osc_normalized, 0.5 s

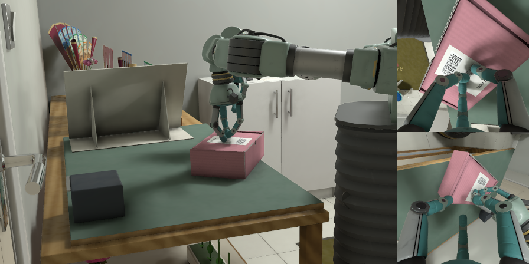R 554 -148 169, -11 59 -80, 6 81 58, 44, tips 0 -30 147, 26 15 146, -26 15 147. L 522 -10 104, -11 0 -99, 48 87 -5, 24, tips 0 26 146, -5 3 139, -23 -14 146. Base. Camera 151 1325 439, 32 -92 -23, -95 -32 -4

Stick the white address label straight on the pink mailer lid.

[0.007, -0.001, -0.004, 0.000, 0.000, 0.000, 0.38, 0.000, 0.000, 0.000, 0.000, 0.000, 0.000, 0.000, 0.000, 0.000, 0.007, -0.002, 0.186, 0.000, 0.000, 0.000, 0.66, 0.000, 0.008, 0.007, 0.000, 0.000, 0.000, 0.001, -0.001, 0.001, 0.000, 0.000, 0.000]
